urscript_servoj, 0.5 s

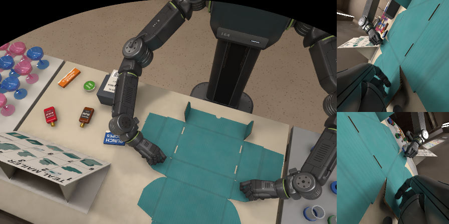R joints 60 34 -62 54 113 -60 -96, 640 -179 6, 31 19 -93, -1 98 19, 23, tips 15 16 89, 13 66 91, 5 37 62, -8 34 56, -18 33 50. L joints 70 37 -85 53 134 -53 -103, 641 188 8, 31 -19 -93, 0 98 -20, 23, tips 14 -16 89, 13 -66 91, 5 -37 62, -8 -33 56, -18 -33 50. Torso joints 690. Base. Camera 903 -6 942, -45 -18 -87, -34 94 -2
servoj([1.0446, 0.5877, -1.0849, 0.9372, 1.9705, -1.0411, -1.6836]) # right
rq_move(183) # right
set_thumb([0.015, 0.016, 0.089]) # right
set_index([0.013, 0.066, 0.091]) # right
set_middle([0.005, 0.037, 0.062]) # right
set_ring([-0.008, 0.034, 0.056]) # right
set_little([-0.018, 0.033, 0.050]) # right
servoj([1.2180, 0.6373, -1.4815, 0.9218, 2.3358, -0.9241, -1.7941]) # left
rq_move(182) # left
set_thumb([0.014, -0.016, 0.089]) # left
set_index([0.013, -0.066, 0.091]) # left
set_middle([0.005, -0.037, 0.062]) # left
set_ring([-0.008, -0.033, 0.056]) # left
set_little([-0.018, -0.033, 0.050]) # left
set_torso([0.690])
set_base([0.000, 0.000, 0.0000])

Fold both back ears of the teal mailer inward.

servoj([1.0436, 0.5873, -1.0873, 0.9348, 1.9649, -1.0376, -1.6828]) # right
rq_move(175) # right
set_thumb([0.013, 0.013, 0.090]) # right
set_index([0.013, 0.065, 0.091]) # right
set_little([-0.018, 0.032, 0.050]) # right
servoj([1.2156, 0.6360, -1.4833, 0.9193, 2.3302, -0.9204, -1.7938]) # left
rq_move(176) # left
set_thumb([0.014, -0.014, 0.090]) # left
set_index([0.013, -0.065, 0.091]) # left
set_middle([0.005, -0.036, 0.063]) # left
set_little([-0.018, -0.033, 0.049]) # left
set_base([0.000, 0.000, -0.0004])
